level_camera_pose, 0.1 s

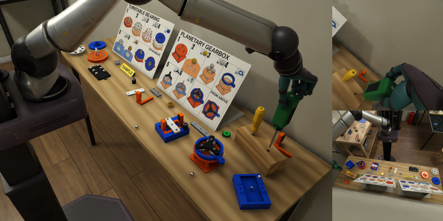R 366 471 609, 9 99 -14, 81 0 59, 36, tips 15 19 124, 24 70 125, 5 71 125, -10 43 56, -22 42 51. Base. Camera 762, 0 64 77, 100 0 0
R591618402509599486581500559036t500500500i500500500m500500500r500500500l500500500 B500500500

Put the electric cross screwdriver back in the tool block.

R591618402509599486581500559020t501532490i499484495m500484493r500499500l501499501
